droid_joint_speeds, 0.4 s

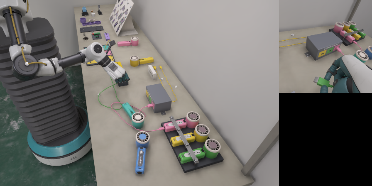R joints -19 45 110 3 -67 101, 385 -484 85, 33 11 -94, 34 -94 1, 4, tips 18 33 107, 18 59 109, 6 45 62, -10 43 56, -22 42 51. Torso joints 411. Base. Camera 19 -1244 729, 40 64 -66, 86 -52 1

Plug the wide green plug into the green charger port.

[0.73, -0.45, -0.76, -0.35, -0.24, 0.01, 1.00, 0.000, 0.004, -0.003, 0.001, -0.006, -0.006, 0.000, 0.000, 0.000, 0.000, 0.000, 0.000, 0.000, 0.000, 0.000, 0.000, 0.000, 0.000, 0.000]
